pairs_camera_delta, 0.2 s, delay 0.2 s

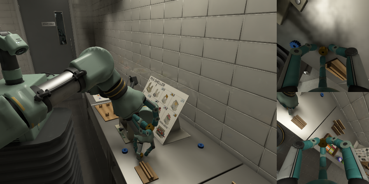R 31 103 526, 54 69 48, 61 8 -79, 20, tips 0 -18 146, 16 9 147, -15 9 147. L 12 304 861, -15 93 33, 97 7 24, 37, tips 0 27 146, 23 -13 146, -23 -14 146. Base. Camera 618, -2 -93 -37

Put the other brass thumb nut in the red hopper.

R: position x=+0 y=+0 z=+0 grip=-14 thumb thumb_x=+0 thumb_y=+10 thumb_z=-4 index index_x=-15 index_y=-8 index_z=-8 middle middle_x=+14 middle_y=-6 middle_z=-7 | L: position x=-1 y=+1 z=-1 rotation rx=+0.0 ry=+0.0 rz=+0.1 grip=-9 thumb thumb_x=+0 thumb_y=-5 thumb_z=+0 index index_x=-3 index_y=+2 index_z=+0 middle middle_x=+3 middle_y=+2 middle_z=+0 | base forward=+0 left=+0 turn_left=+0.0
